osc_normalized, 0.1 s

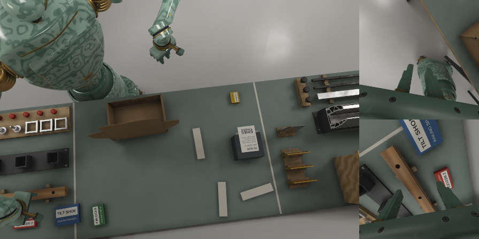R 463 -517 135, -13 -12 -98, 60 -80 1, 72. L 390 296 142, 1 0 -100, 2 -100 0, 26. Base. Camera 823 -43 1160, -18 17 -97, 71 70 0

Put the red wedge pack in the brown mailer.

[0.023, -0.146, -0.005, -0.007, 0.018, 0.101, -0.45, 0.000, 0.000, 0.000, 0.000, 0.000, 0.000, 0.53, 0.000, 0.000, 0.000]
